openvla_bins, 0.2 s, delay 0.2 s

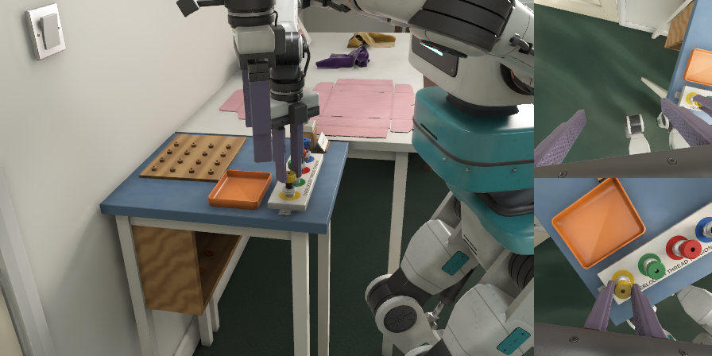R 45 -10 1117, 4 89 45, 81 -29 51, 28. L -14 -65 810, 4 89 45, -12 -44 89, 128. Base. Camera 561, -4 -89 -45

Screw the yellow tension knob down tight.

128 127 128 132 203 166 41 128 128 128 128 128 128 255 128 128 128
